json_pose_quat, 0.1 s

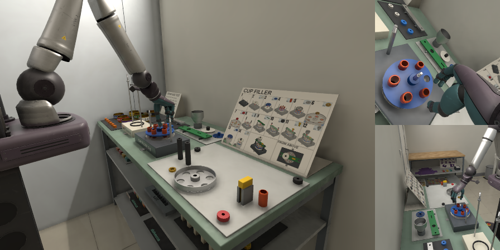R 509 28 135, 1 -5 -100, 98 18 0, 42, tips 15 17 125, 23 75 126, 7 74 125, -10 43 59, -22 40 53. Base. Camera -37 -737 382, 64 71 -28, 73 -68 -5
{"arm": {"position": [0.509, 0.028, 0.135], "rotation": [0.022, 0.640, 0.768, -0.016], "gripper": 0.042, "thumb": [0.015, 0.017, 0.125], "index": [0.023, 0.075, 0.126], "middle": [0.007, 0.074, 0.125], "ring": [-0.010, 0.043, 0.059], "little": [-0.022, 0.040, 0.053]}, "base": [0.000, 0.000, 0.000]}

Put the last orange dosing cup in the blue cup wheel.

{"arm": {"position": [0.500, -0.022, 0.171], "rotation": [0.019, 0.658, 0.752, -0.015], "gripper": 0.045, "thumb": [0.015, 0.017, 0.124], "index": [0.023, 0.078, 0.125], "middle": [0.007, 0.077, 0.125], "ring": [-0.010, 0.040, 0.063], "little": [-0.021, 0.039, 0.057]}}
